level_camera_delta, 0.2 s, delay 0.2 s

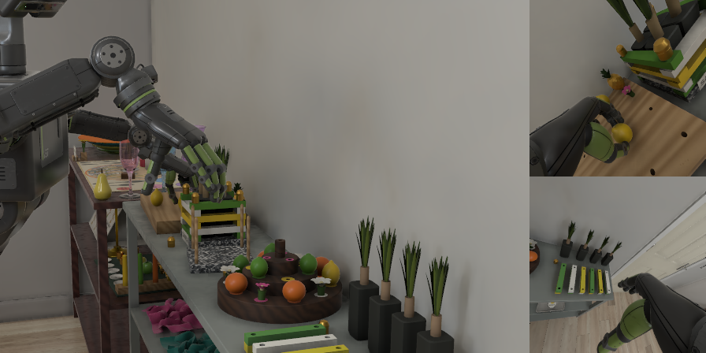R -125 261 1206, 0 100 0, 97 0 -24, 96, tips 15 -12 123, 21 106 124, 4 106 125, -13 107 122, -28 104 102. L -227 509 2235, 8 99 12, -100 8 -1, 31, tips 15 -23 125, 24 -69 126, 7 -69 126, -10 -40 66, -21 -39 60. Base. Camera 580, 0 19 98, 100 -1 0

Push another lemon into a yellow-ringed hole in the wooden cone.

R500500500 L500500500500500500482t504460484i497519494m499518492r500500497l501500497 B500500500
